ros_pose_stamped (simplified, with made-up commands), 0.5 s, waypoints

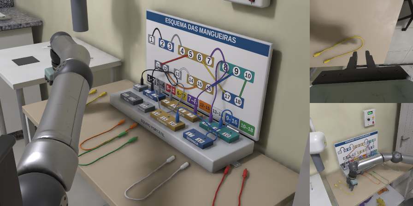R 793 186 73, 20 16 -97, -66 75 -1, 24. Base. Camera -427 -232 639, 90 5 -43, 6 -100 1
pose: {position: {x: 0.7929, y: 0.1855, z: 0.0729}, orientation: {x: -0.351, y: 0.928, z: 0.039, w: 0.122}}
gripper: {position: 0.0237}
base: {forward: 0.0000, left: 0.0000, turn_left: 0.000}

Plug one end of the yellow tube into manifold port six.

pose: {position: {x: 0.7931, y: 0.1954, z: 0.0147}, orientation: {x: -0.346, y: 0.929, z: 0.044, w: 0.123}}
base: {forward: -0.0001, left: 0.0000, turn_left: 0.000}
